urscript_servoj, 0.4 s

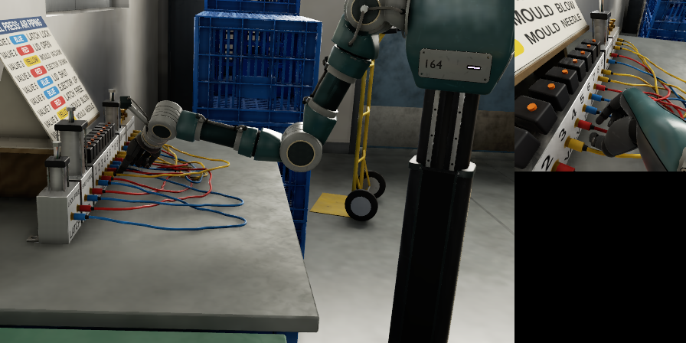R joints 1 20 69 82 -30 -68 100, 150 -755 56, 27 -50 -82, -89 -46 -1, 7, tips 15 31 124, 15 62 125, 6 43 74, -10 40 66, -21 39 60. Torso joints 762. Base. Camera 1324 164 492, -87 -40 -28, -43 90 5
servoj([0.0095, 0.3452, 1.1964, 1.4392, -0.5165, -1.1846, 1.7528])
rq_move(237)
set_thumb([0.015, 0.031, 0.124])
set_index([0.015, 0.062, 0.125])
set_middle([0.006, 0.043, 0.074])
set_ring([-0.010, 0.040, 0.066])
set_little([-0.021, 0.039, 0.060])
set_torso([0.762])
set_base([0.000, 0.000, 0.0000])

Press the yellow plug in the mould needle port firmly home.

servoj([-0.0128, 0.3414, 1.2016, 1.5679, -0.4789, -1.2890, 1.6944])
rq_move(236)
set_index([0.015, 0.063, 0.125])
set_base([0.000, 0.000, 0.0002])
